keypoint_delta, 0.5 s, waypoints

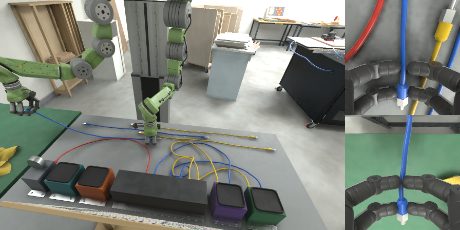R -725 523 667, 0 100 0, -10 0 -100, 0, tips 19 -8 131, 18 7 130, -18 12 129, -18 -13 130. L -94 662 628, 0 99 17, 1 -17 99, 7, tips 18 13 130, 18 -10 131, -18 -14 131, -18 14 131. Base. Camera 662, 2 61 79, 100 -3 0

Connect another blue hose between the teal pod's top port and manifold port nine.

R500500500t500516488i500475481m500478485r500524484 L500501500500501494500499508t500492498i500509497m500504498r500496497 B500500500
